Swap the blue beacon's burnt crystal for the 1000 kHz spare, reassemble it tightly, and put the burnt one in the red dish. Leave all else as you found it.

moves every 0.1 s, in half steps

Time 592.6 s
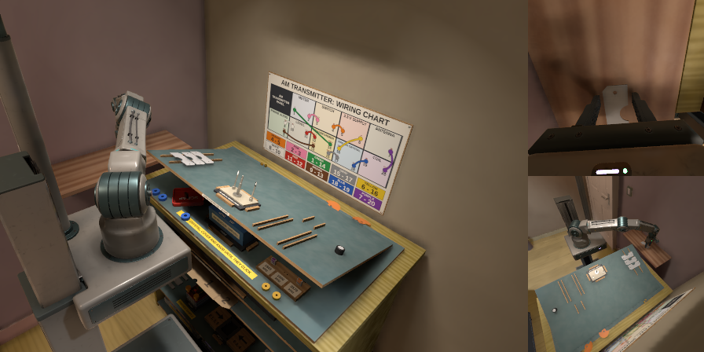C534 R361712597500600500570500428054e398625522

hold
hold
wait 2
R500502500
R500504500
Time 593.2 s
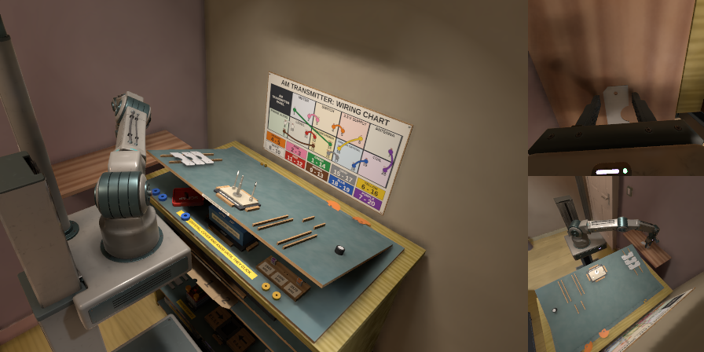C534 R361712597500600500570500428054e398626522

R500506500
hold
R501504498
R500504498
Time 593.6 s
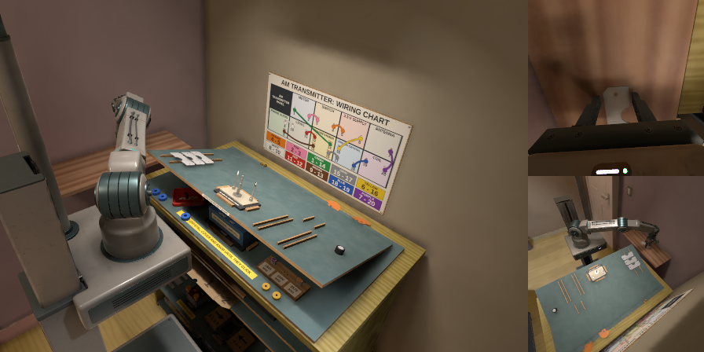C534 R361713597500600500570500428054e398626522

R500506500
hold
R500500500
hold
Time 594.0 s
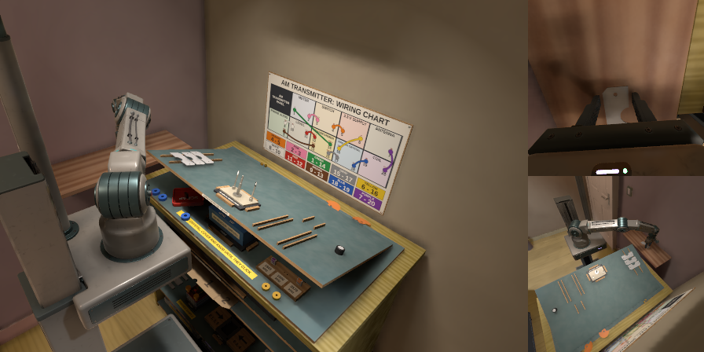C534 R361713597500600500570500428054e397627522

hold
hold
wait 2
R500500500500500500486
hold
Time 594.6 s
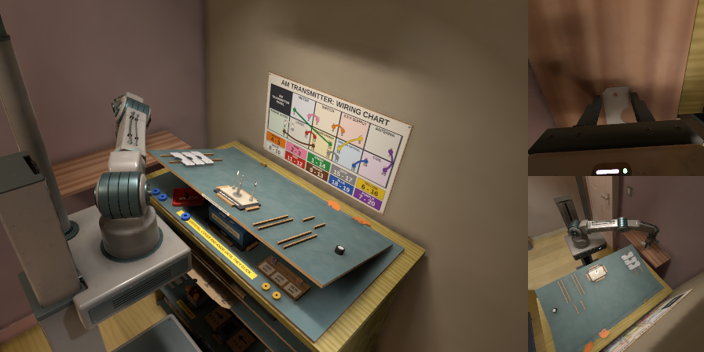C534 R361713597500600500570500428043e398627522

hold
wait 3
R500492500
R500482500
R502466500
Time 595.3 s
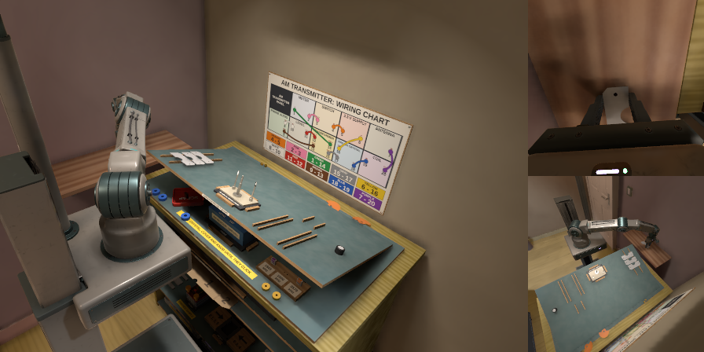C534 R361712597500600500570500428043e398626522

R501448498
R501412498
R500378498
R501346498
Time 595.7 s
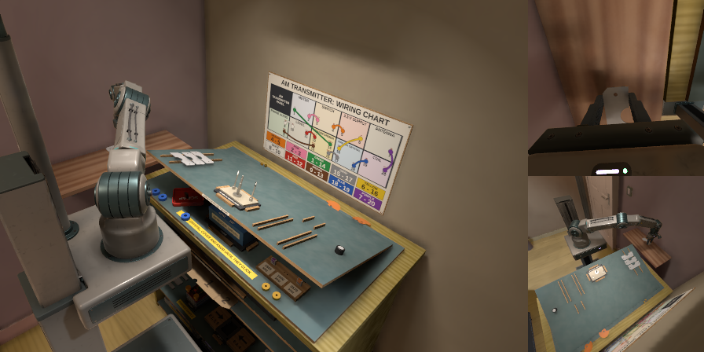C534 R361695597500600500570500428043e399615520

R501336498
R501356498
R501396498
R516450496498506500500
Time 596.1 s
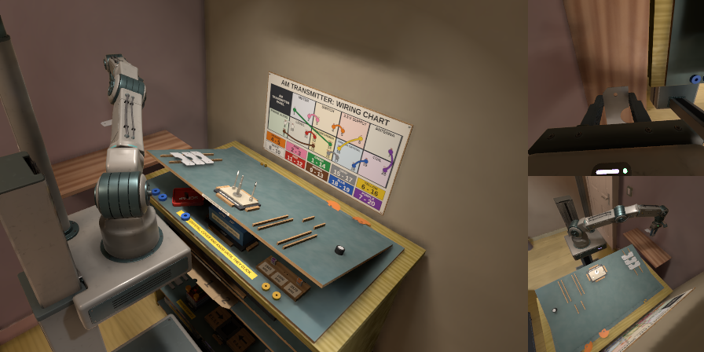C534 R362666597500600500569500428043e397605516

R535490494498514499500
R568516490495524497500
R594524488493532497500e569470498
R624530485491544496500
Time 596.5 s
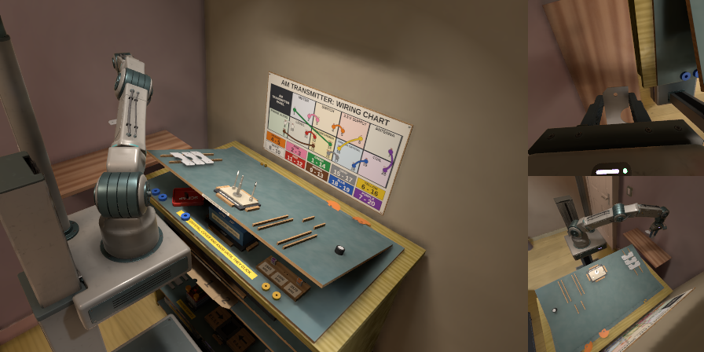C534 R374667595502600497558497418043e406599516

R646536482491552496500
R663542478487558497500
R673544476485562497500
R683548475485566497500
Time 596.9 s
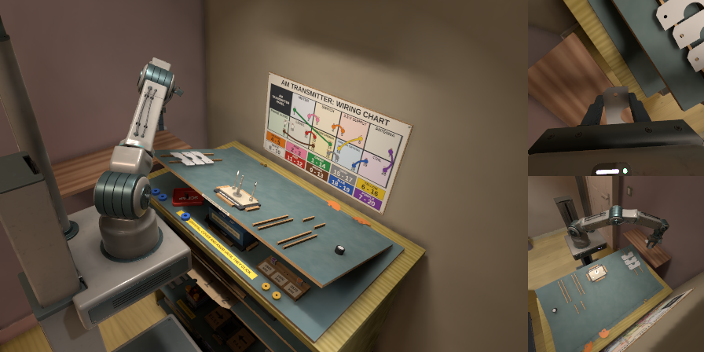C534 R406675591501599488521488403043e424595514

R685550473485566499500
R683550473484566504500e600536497
R677548477484564504500e598552495
R666548479487560505500
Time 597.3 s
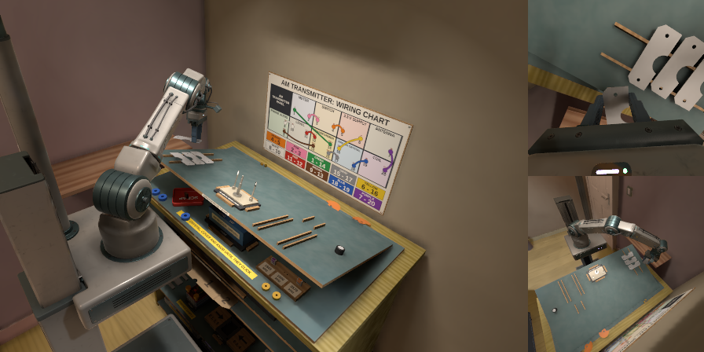C534 R443686585492597479475477406043e444602514

R650546481489556505500
R629542482491548504500
R607538485493538504500
R576532490497528503500
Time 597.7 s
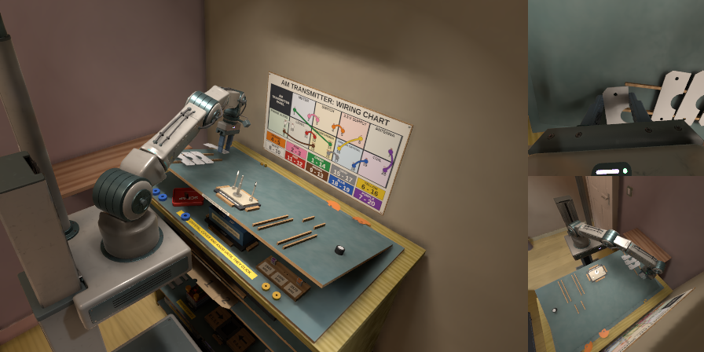C534 R471695582480595477445470422043e457616513

R550526494499518502500
R522520497499508502500
R505514497
R498508499
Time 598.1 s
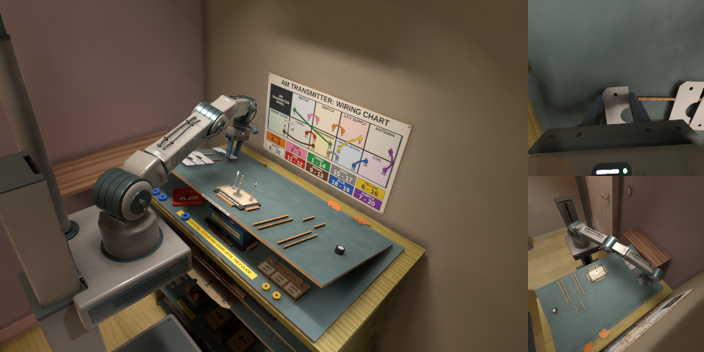C534 R477699580477595477439468427043e460624513

hold
hold
R499506496
R499510494
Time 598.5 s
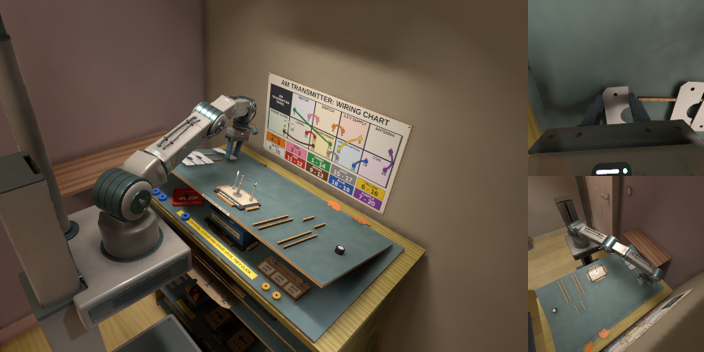C534 R477700580477595478439468427043e460623513

R498516492
R497518495
R497514497
hold
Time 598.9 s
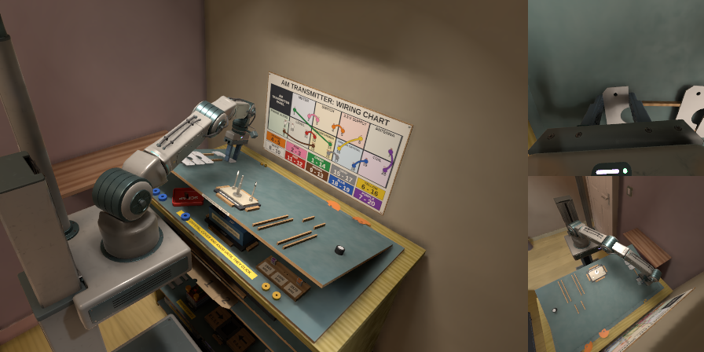C534 R476703579477595477439468427043e461623513

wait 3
R500500500
R500502500
hold
hold
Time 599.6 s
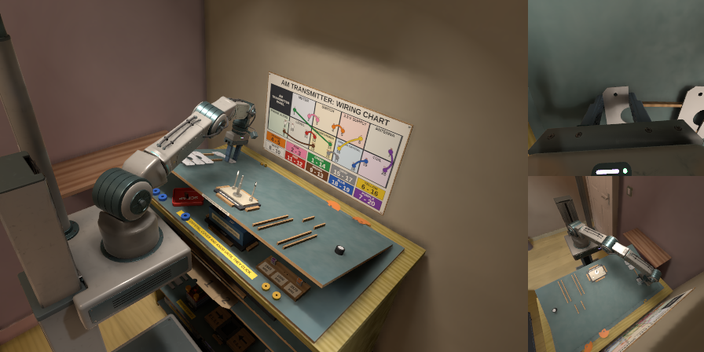C534 R476704579477595478439468427043e461623513

R498500499
hold
R500502500
R502502500500502500500
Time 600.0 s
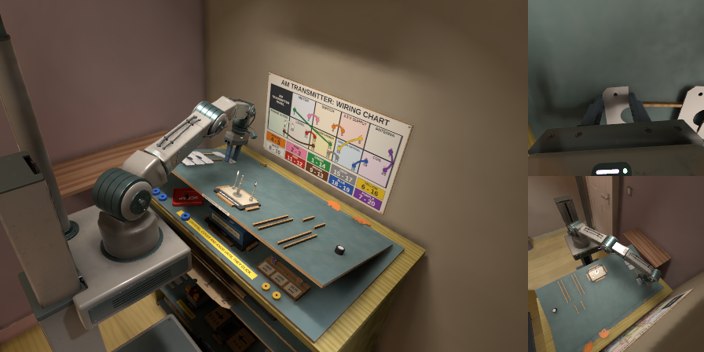C534 R476704579477595478439468427043e461623513

hold
R500500498
hold
R500502500
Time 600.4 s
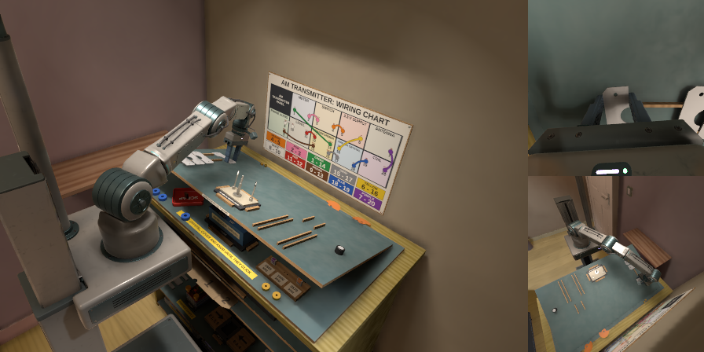C534 R476704579477595478439468428043e461622513

R500502500
R500500500
hold
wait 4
R500500500500500500510
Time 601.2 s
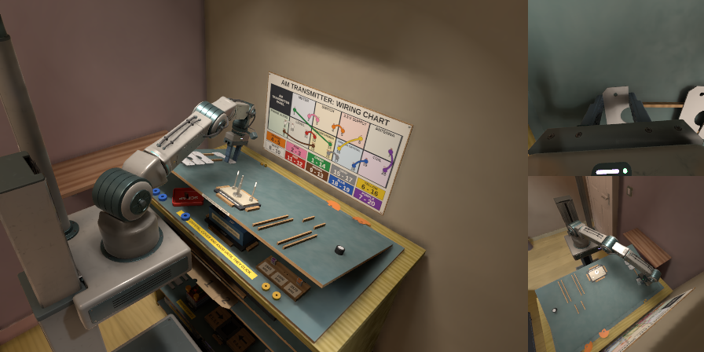C534 R476704579477595478439468428049e461623513

R500500500500500500508
hold
hold
hold
hold
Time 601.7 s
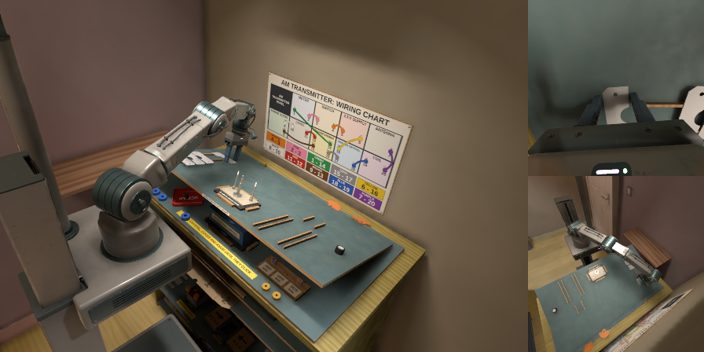C534 R476704579477595478439468428051e461623513

R505478503
R508454506502498500529
R506434499501494498500
R502428481501490498500
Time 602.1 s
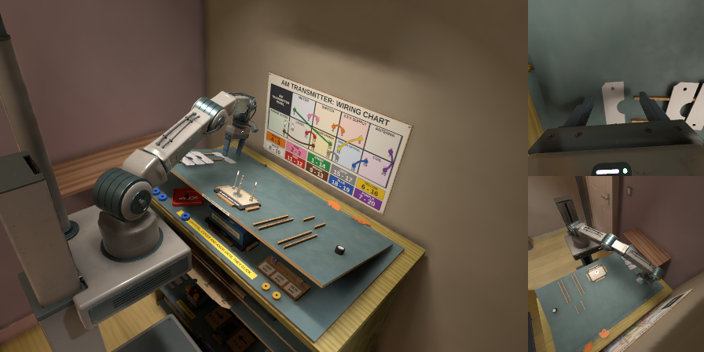C534 R477695579478595478440469426080e461619512

R498420457503482497500
R495412437505474497500
R493404417507464494500
R492400405507456494500
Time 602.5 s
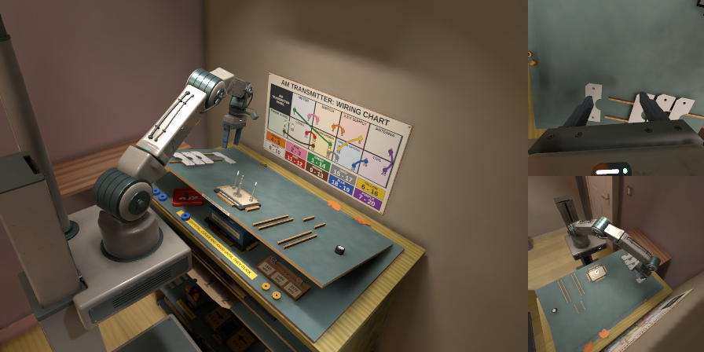C534 R476676566486597478456474414080e461593501

R491396391509450494500e485358395
R489394383509446496500
R487392376512442497500
R486392372512440497500
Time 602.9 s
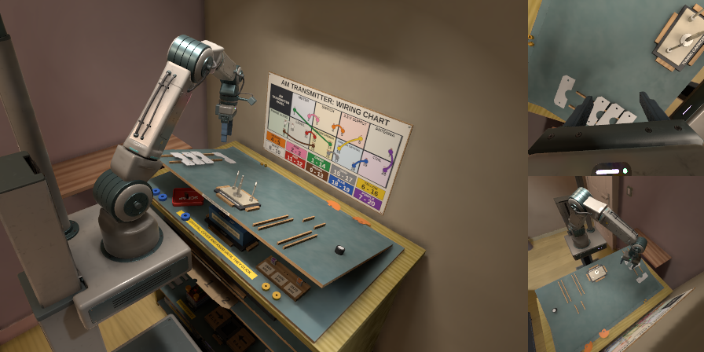C534 R474655542497599483492483402080e455565477

R486394370512440497500
R486398370512440499500
R485404374511440502500
R484410380509442504500
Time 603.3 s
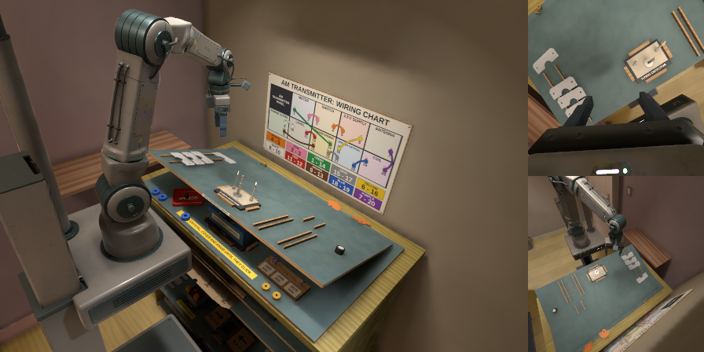C534 R471634516503600492534491406080e437547448

R484418391509446504500
R487426400509452504500
R488436414507458504500
R490448430505466505500
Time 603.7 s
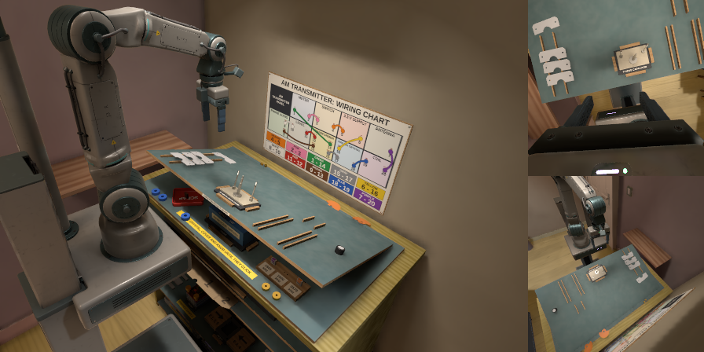C534 R468620496502600499562498422080e412543432

R495462452503476505500
R497476470501484504500
R499488486500492502500
hold
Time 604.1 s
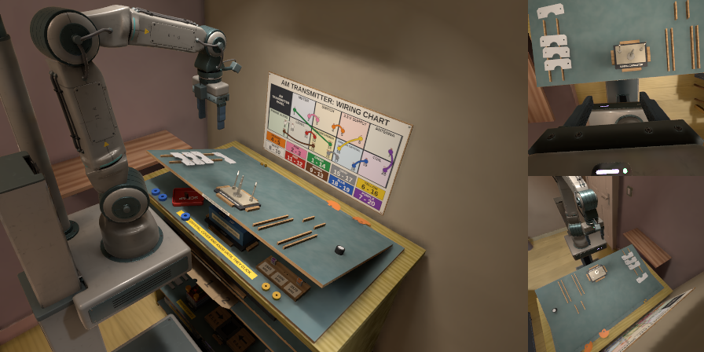C534 R467616490500600501569501428080e405543428

hold
hold
hold
hold
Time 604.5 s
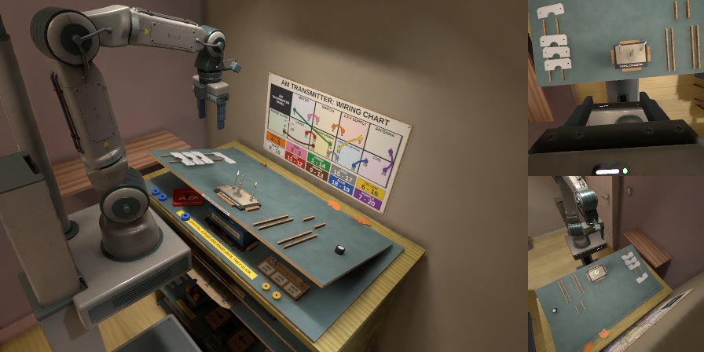C534 R467616490500600501569501428080e405543428

hold
hold
hold
hold
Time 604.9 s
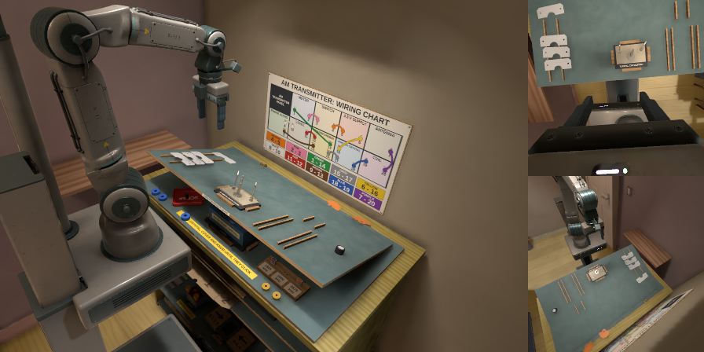C534 R467616490500600501569501428080e405543428

done
